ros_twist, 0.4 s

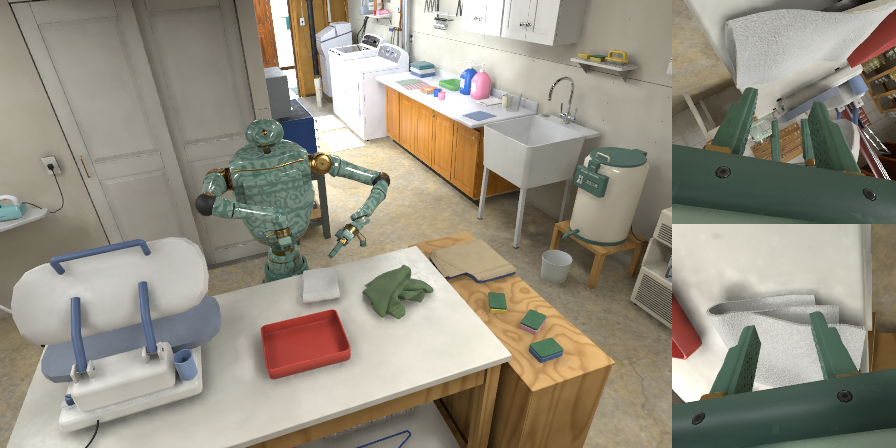R 464 -3 102, 42 6 -91, -91 0 -42, 44. L 430 184 81, 40 -78 -48, 77 1 63, 45. Base. Camera 1965 -99 1162, -84 17 -51, 25 97 -8

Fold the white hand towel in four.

right_twist: {linear: {x: 0.076, y: 0.041, z: 0.026}, angular: {x: 0.07, y: 0.42, z: 0.04}}
right_gripper: {position: 0.044}
left_twist: {linear: {x: -0.019, y: -0.011, z: 0.007}, angular: {x: 0.16, y: -0.20, z: 0.13}}
left_gripper: {position: 0.045}
cmd_vel: {linear: {x: 0.000, y: 0.000}, angular: {z: 0.000}}
